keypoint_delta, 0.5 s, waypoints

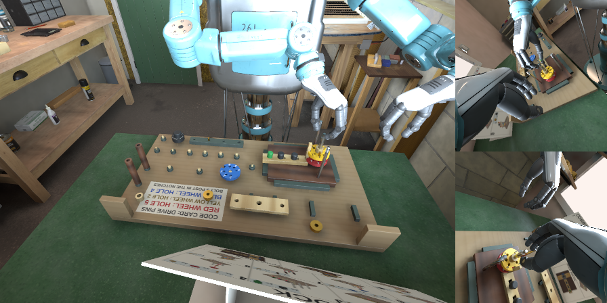R 236 354 473, 1 99 -11, 53 -10 -84, 26, tips 16 27 124, 23 67 125, 6 68 125. L 379 325 417, 1 100 0, 100 -1 7, 28, tips 15 -25 125, 24 -68 126, 6 -68 125. Base. Camera 1306, -2 66 75, 100 3 0

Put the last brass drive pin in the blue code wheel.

R500496499497501507505500494t499490502i499512503m499492494 L500500500495500500504500500t500500500i500500500m500500500 B500500500
